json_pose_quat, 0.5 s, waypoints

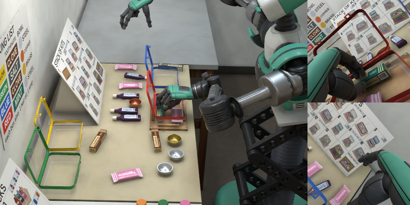R 599 -346 236, 8 2 -100, 94 33 9, 96, tips 15 -12 123, 23 106 124, 6 106 125, -10 40 66, -21 39 60. L 487 -10 44, 55 0 -83, -83 1 -55, 11, tips 15 -34 124, 23 -59 125, 6 -60 125, -10 -40 66, -21 -39 59. Base. Camera 530 1586 1075, 0 -84 -54, -100 0 1
{"right": {"position": [0.599, -0.346, 0.236], "rotation": [0.028, 0.576, 0.816, 0.034], "gripper": 0.096, "thumb": [0.015, -0.012, 0.123], "index": [0.023, 0.106, 0.124], "middle": [0.006, 0.106, 0.125], "ring": [-0.010, 0.040, 0.066], "little": [-0.021, 0.039, 0.060]}, "left": {"position": [0.487, -0.010, 0.044], "rotation": [0.203, -0.674, 0.681, -0.204], "gripper": 0.011, "thumb": [0.015, -0.034, 0.124], "index": [0.023, -0.059, 0.125], "middle": [0.006, -0.060, 0.125], "ring": [-0.010, -0.040, 0.066], "little": [-0.021, -0.039, 0.059]}, "base": [0.000, 0.000, 0.000]}

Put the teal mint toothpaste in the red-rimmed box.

{"right": {"position": [0.599, -0.346, 0.237], "little": [-0.020, 0.038, 0.061]}, "left": {"position": [0.489, -0.010, 0.044], "gripper": 0.010, "thumb": [0.015, -0.033, 0.124], "index": [0.023, -0.060, 0.126], "middle": [0.007, -0.060, 0.125], "ring": [-0.010, -0.040, 0.065], "little": [-0.021, -0.039, 0.058]}}
